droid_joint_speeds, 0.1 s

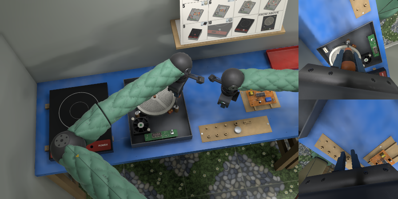R joints 65 43 -81 116 -111 90 23, 656 -121 118, 0 0 -100, 75 -66 0, 17. L joints 75 36 -82 108 78 -93 -66, 728 74 205, 0 0 -100, -70 72 0, 29. Torso joints 767. Base. Camera 105 317 1415, 46 -8 -89, -26 -96 -5

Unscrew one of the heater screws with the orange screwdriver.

[0.00, 0.00, 0.00, 0.00, 0.00, 0.00, 0.00, 0.84, 0.08, 0.00, -0.10, 0.00, 0.04, 0.04, -2.05, 1.00, 0.000, 0.000, 0.000, 0.00]
